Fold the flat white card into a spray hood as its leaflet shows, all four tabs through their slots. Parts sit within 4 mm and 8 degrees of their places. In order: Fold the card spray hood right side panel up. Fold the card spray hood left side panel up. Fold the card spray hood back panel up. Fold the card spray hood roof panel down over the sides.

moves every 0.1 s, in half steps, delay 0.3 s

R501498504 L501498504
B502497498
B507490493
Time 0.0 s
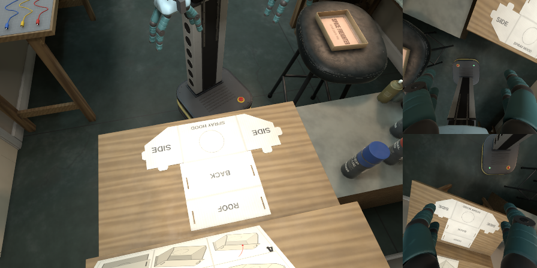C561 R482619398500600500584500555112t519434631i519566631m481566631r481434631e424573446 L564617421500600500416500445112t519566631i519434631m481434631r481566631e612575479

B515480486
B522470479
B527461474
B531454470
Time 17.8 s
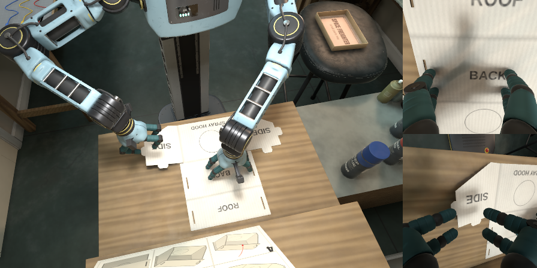C561 R454682342532595506593468517038t519473611i519527612m481527612r481473612e380615387 L520695327500600499402500482112t519566631i519434631m481434631r481566631e556618391

R489552497504502474500 Lt500498500i500506502r500496501
R494530498
R498514499 Lm500507503
Lt500498501
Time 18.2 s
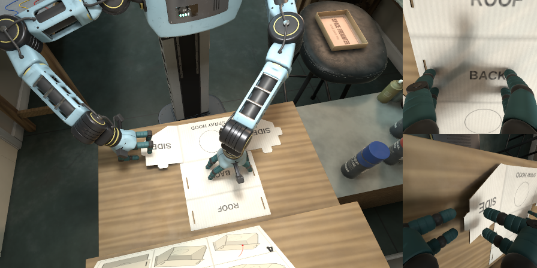C561 R451693341551585509584448515038t519473611i519527612m481527612r481473612e378615390 L520695327500600499402500482112t519566631i519434632m481434631r481566631e556618390

hold
hold
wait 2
R502500501 Lm500507502
hold
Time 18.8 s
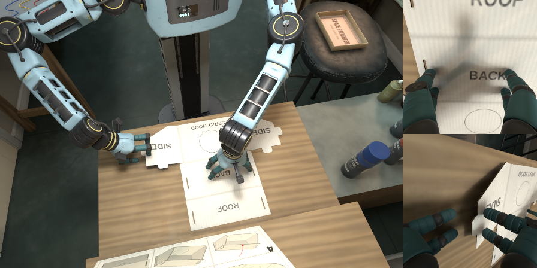C561 R450694341553584510583446515038t519473611i519527612m481527612r481473612e378615390 L520695327500600500402500482112t519566631i519434631m481434631r481566631e556618390

Li500506501
Lr500496502
R502500501
hold
R506500500
R530494505
R557484511499500504500
R567460514499500510500 Li500505503
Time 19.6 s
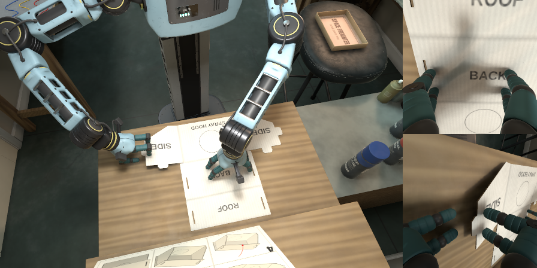C561 R451694341553584510583446515038t519473611i519527612m481527612r481473612e378616390 L520696327500600500402500482112t519566631i519434631m481434631r481566631e556618391

R561438512497500518500 Lt500498502
R555426510496500520500 Lr500495502
R557426511496500520500
R566430511497500518500
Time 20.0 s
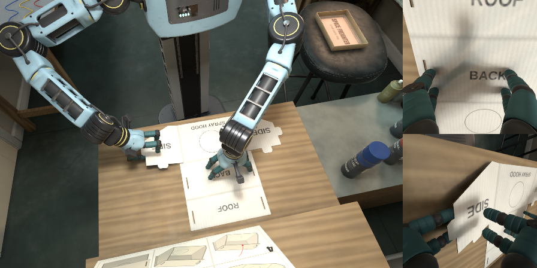C561 R460689343549587509586451515038t519473611i519527612m481527612r481473612e380618388 L520695327500600500402500482112t519566631i519434631m481434631r481566631e556618390

R572438511498500514500
R580450513t500499501 Lt500498500
R585460515499500504500
R589474516e563534450
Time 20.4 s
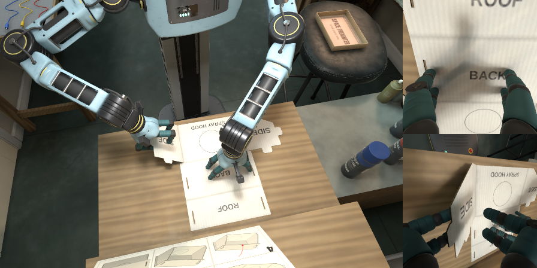C561 R471676345538592507591461516038t519473611i519527612m481527612r481473612e385622382 L520695327500600499402500482112t519566632i519434631m481434631r481566631e556618390

R593484517 Li500505501r500496501
R592498519500496500500 Lt500498500
R590510519500490500500t500501499r500500499 Lm500506503
R588526520501486498500
